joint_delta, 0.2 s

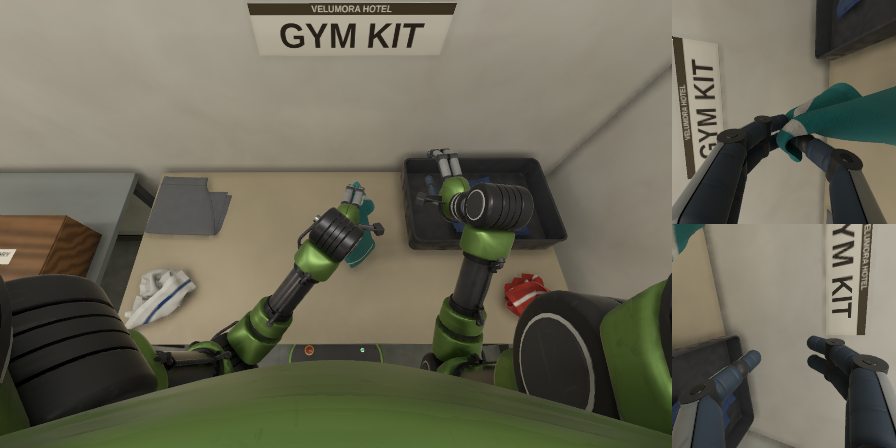R joints 9 -10 146 11 -107 -10, 502 -228 486, 93 14 -34, 35 0 94, 50, tips 0 -34 145, 12 33 147, -12 33 147. L joints -46 -5 129 -14 -99 26, 471 -50 421, 90 -24 -37, -36 9 -93, 0, tips 0 9 144, 12 -4 146, -12 -5 146. Torso joints 844. Base. Head 0 64. Camera 94 -1 1028, 44 0 -90, 0 -100 0

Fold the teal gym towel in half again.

R500500500500500500501t500500500i500500500m500500500 Lt500470481i500524486m500525485
